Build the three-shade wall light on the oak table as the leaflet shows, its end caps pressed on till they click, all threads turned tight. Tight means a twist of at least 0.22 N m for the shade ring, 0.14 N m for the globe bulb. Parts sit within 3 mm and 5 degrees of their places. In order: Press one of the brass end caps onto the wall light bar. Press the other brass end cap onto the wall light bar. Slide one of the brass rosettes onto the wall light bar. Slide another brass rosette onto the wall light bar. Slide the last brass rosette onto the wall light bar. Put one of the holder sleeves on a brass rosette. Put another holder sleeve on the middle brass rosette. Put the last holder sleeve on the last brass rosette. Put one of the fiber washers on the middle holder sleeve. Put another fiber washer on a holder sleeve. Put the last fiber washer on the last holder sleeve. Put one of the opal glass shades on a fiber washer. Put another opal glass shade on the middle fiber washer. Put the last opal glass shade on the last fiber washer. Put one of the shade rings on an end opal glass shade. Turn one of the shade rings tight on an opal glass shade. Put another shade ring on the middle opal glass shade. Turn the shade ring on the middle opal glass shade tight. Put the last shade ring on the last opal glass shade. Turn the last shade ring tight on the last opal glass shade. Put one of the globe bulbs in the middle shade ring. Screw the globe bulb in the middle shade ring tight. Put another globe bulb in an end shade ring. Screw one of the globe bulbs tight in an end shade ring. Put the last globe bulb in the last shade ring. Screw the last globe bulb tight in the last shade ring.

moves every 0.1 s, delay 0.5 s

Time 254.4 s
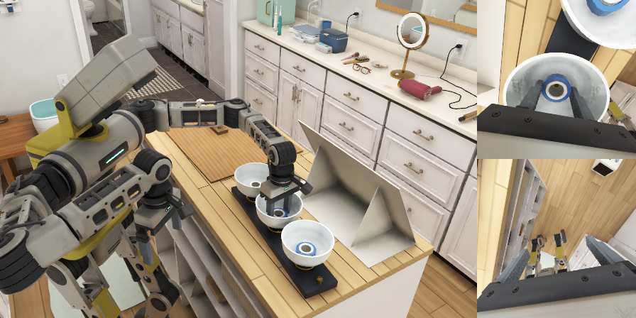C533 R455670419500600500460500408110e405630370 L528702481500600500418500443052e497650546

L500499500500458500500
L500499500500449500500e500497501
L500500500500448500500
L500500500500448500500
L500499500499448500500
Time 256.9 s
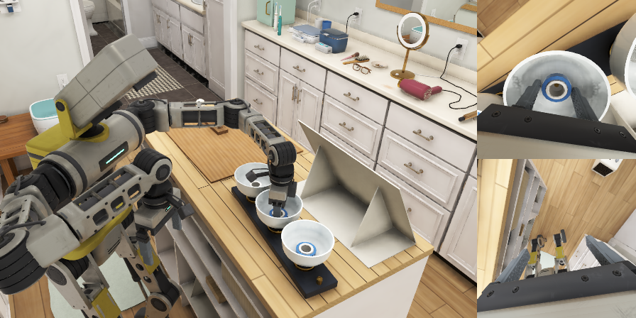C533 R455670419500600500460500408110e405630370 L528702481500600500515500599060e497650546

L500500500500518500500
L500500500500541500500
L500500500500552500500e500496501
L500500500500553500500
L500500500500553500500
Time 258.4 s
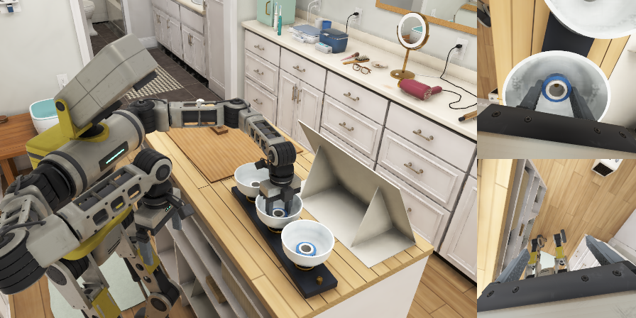C533 R455670419500600500460500408110e405630370 L528702481500600500593500538052e497650546

L500500500500554500500
L500500500500554500500
L500500500500554500500
L500500500500554500500
L500500500500552500500
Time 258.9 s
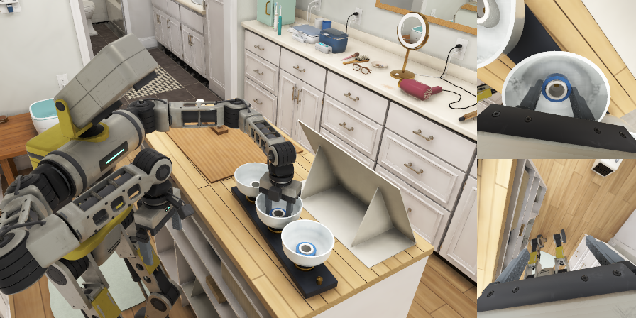C533 R455670419500600500460500408110e405630370 L528702481500600500582500443052e497650546

L500500500500534500500
L500500500500514500500
hold
hold
L499500500500503500510
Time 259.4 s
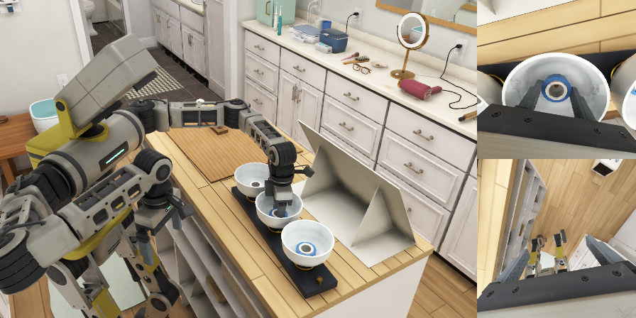C533 R455670419500600500460500408110e405630370 L528702481499600500499500400054e497650546

L499500500500503500508
hold
hold
hold
hold
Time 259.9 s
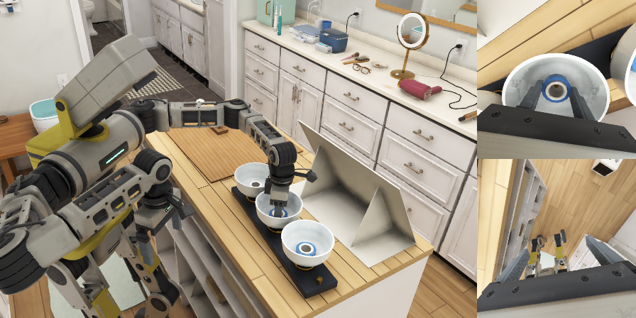C533 R455670419500600500460500408110e405630370 L528702481500600500481500402053e497650546

L500489500
L500476500e499485501
L500465502
L498462507500498500512
L495471520500495500500
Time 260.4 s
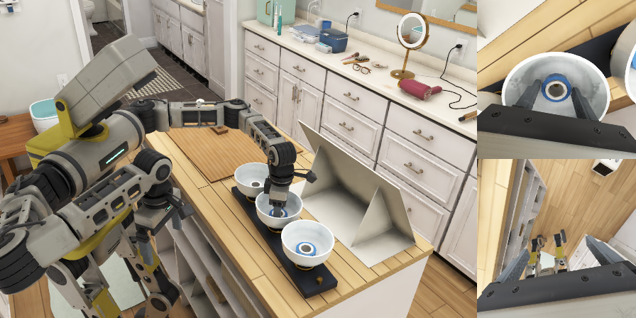C533 R455670419500600500460500408110e405630370 L528702481500600500478500402061e497650546

L491484535500493500500
L488494546500491501500
L487498551500490501500
L486500552500489500500
L486501552500489500500
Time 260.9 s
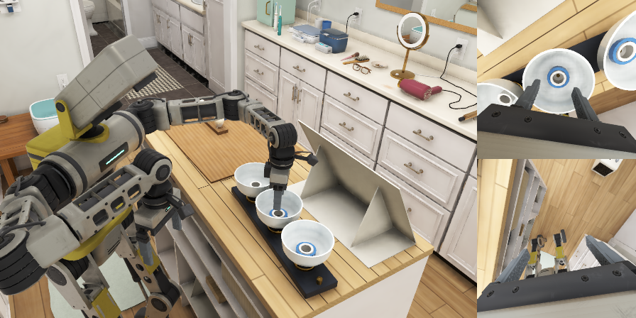C533 R455670419500600500460500408110e405630370 L527687483500600500480500402073e496643547

L486501553500489501500
L486500553501489501500
L486500552501489500500
L486500552500489500500
L486500553500489501500
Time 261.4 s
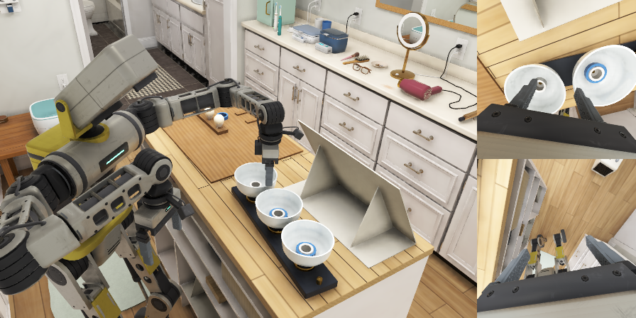C533 R455670419500600500460500408110e405630370 L520685509500600499498499400073e490643570

L487500553501489501500
L487502552501490500500
L486503552500490500500
L486503552500489500500
L486504552500489500500
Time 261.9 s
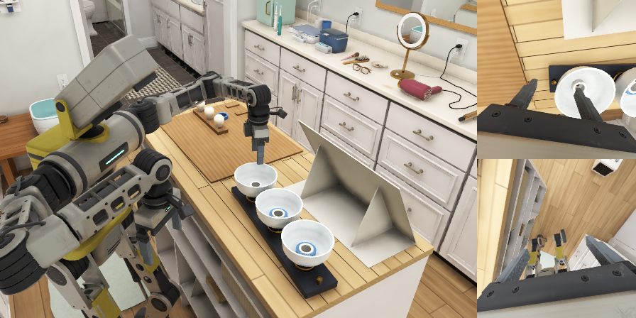C533 R455670419500600500460500408110e405630370 L513685538500600499519499402073e473646593

L486504552501489501500
L486504552501489501500
Re500500499 L487505552500489500500e467506507
L487505553500489500500
L486505552500489500500e471497504
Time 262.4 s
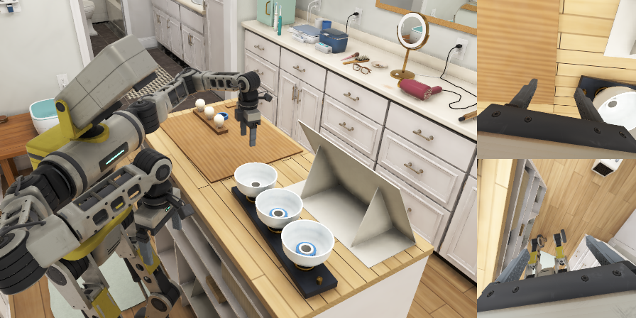C533 R455670419500600500460500408110e405630370 L506686566500600499539499408073e451649607

L486505552501489500500
Re500500500 L487504552501489500500e478492501
L487504552500489500500e483491500
L486504553500490500500
L486504552501490500500
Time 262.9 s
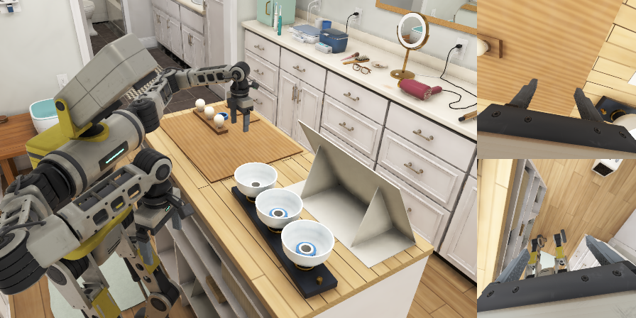C533 R455670420500600500460500408110e405630370 L498688595500600499557499418073e432651612

L486504552501489500500
L487504552501489500500
L487505553501489500500
L487505552501489500500e511502500
L487506551501490500500
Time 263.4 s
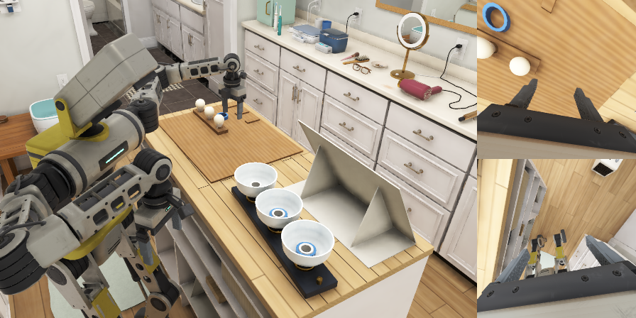C533 R455670419500600500460500408110e405630370 L491691624500600499572499431073e421647613

L488510548500490500500
L491521537501492500500
L495531524501495500500
L498529513
L500520506501499500500
